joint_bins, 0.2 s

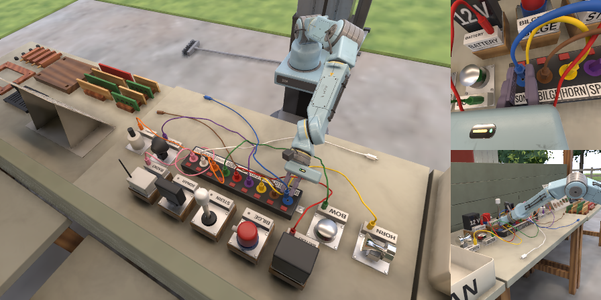R joints -35 64 -32 67 -134 6 -15, 846 216 83, 89 -2 -46, -2 -100 1, 15. Torso joints 454. Camera 1246 317 768, -51 -38 -77, -51 86 -9

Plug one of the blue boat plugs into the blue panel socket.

126 131 128 128 129 131 128 0 128
